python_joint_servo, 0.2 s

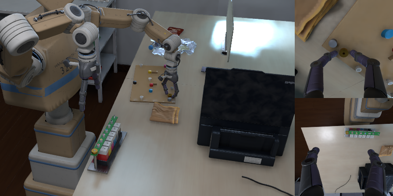R joints 153 36 -113 125 -75 49 86, 280 -248 385, 0 0 -100, 0 100 0, 126, tips 0 -74 146, 0 74 147. L joints 83 36 -114 57 -62 10 80, 457 409 25, 0 0 -100, -83 56 0, 32, tips 0 25 146, 0 -24 147. Torso joints 501. Base. Camera 734 -1260 1094, -20 81 -55, 97 25 2
right.servo_j([2.672, 0.632, -1.966, 2.189, -1.310, 0.853, 1.496])
right.gripper.move(0.126)
right.move_thumb(0.000, -0.074, 0.146)
right.move_index(0.000, 0.074, 0.147)
left.servo_j([1.451, 0.633, -1.982, 0.992, -1.085, 0.166, 1.403])
left.gripper.move(0.032)
left.move_thumb(0.000, 0.025, 0.146)
left.move_index(0.000, -0.024, 0.147)
torso.move(0.501)
base.move(0.000, 0.000, 0.000)

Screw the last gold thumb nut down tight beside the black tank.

left.servo_j([1.451, 0.632, -1.983, 0.994, -1.084, 0.162, 1.402])
left.gripper.move(0.022)
left.move_thumb(0.000, 0.020, 0.146)
left.move_index(0.000, -0.018, 0.147)
